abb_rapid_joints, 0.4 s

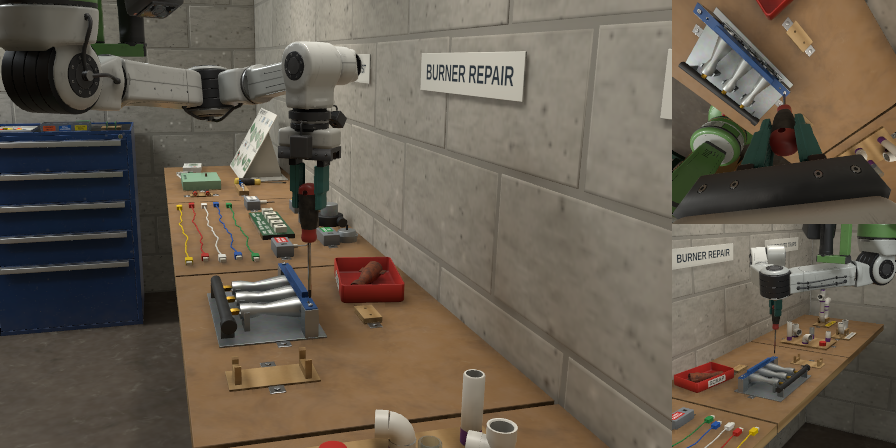R joints -54 83 82 114 -87 -100 66, 720 -16 248, -1 0 -100, 81 -58 -1, 31. Torso joints 476. Base. Camera 476 -1125 481, 25 94 -23, 97 -25 1
MoveAbsJ [-53.8,83.3,82.3,113.6,-87.0,-100.1,66.3], vmax, fine, tool0;
g_MoveTo 30.9;
Set_torso [475.6];
Set_base [0.0,0.0,0.0];

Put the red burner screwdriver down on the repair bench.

MoveAbsJ [-47.2,85.3,80.1,108.4,-90.4,-102.5,46.4], vmax, fine, tool0;
g_MoveTo 0.4;
Set_base [-0.1,0.0,0.0];
